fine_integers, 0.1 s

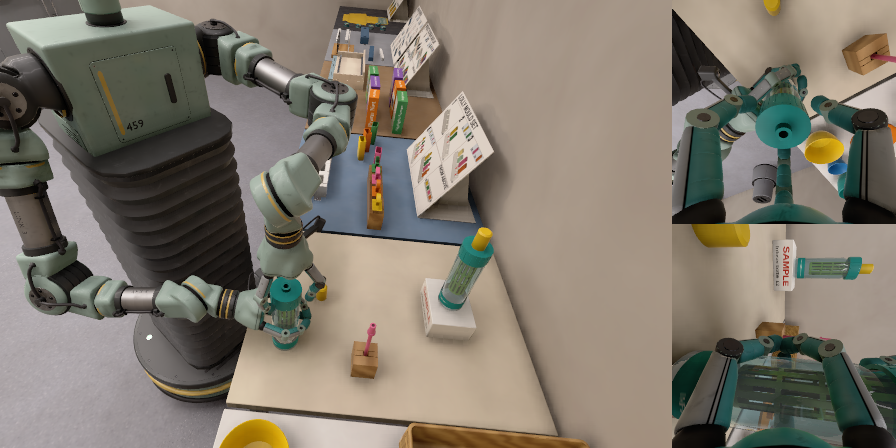R 554 3 862, 77 62 -17, 43 -30 86, 3, tips 0 -9 142, 3 0 138, -13 8 140. L 532 -32 965, 0 0 -100, 85 53 0, 69, tips 0 43 147, 37 -21 147, -37 -21 146. Base. Camera 825 -288 1511, -43 59 -68, 76 64 7
55437,267,86249,14510,16980,18517,277,0,-931,14204,336,37,13843,-1333,784,13963,53210,-3151,96533,15292,27423,-74,6931,0,4287,14655,3720,-2115,14660,-3672,-2101,14613,0,0,0

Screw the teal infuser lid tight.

55440,270,86208,14529,16977,18519,1180,0,1056,12991,-1540,-885,12343,1275,-785,12369,53205,-3170,96495,6799,30652,-49,6758,0,4086,14657,3530,-2025,14661,-3620,-2066,14629,12,11,-4
